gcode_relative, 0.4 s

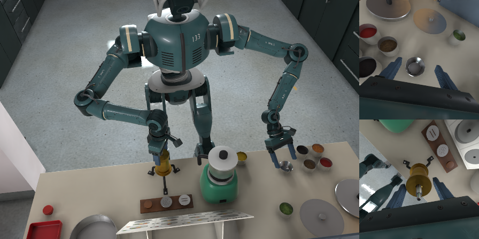R 464 -157 179, -1 0 -100, 87 -50 -1, 69. L 524 379 62, 67 21 -71, 30 -95 0, 86. Base. Camera 1149 -191 1107, -68 11 -73, 19 98 -2

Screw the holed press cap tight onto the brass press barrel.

T1 G91 G1 X-0.2 Y0.5 Z0.3 A0.1 B-0.8 C47.6 S69.4
